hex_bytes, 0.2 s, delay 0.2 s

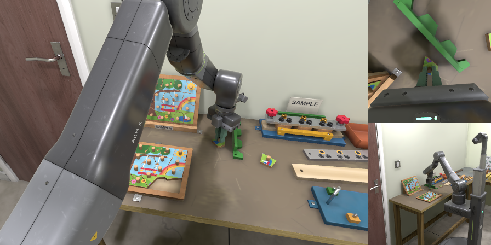R 145 503 579, 0 100 0, 65 0 -76, 10. Base. Camera 1331, 1 60 80, 100 -2 0

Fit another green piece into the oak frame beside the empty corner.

7B5808739802802692FF3800800800
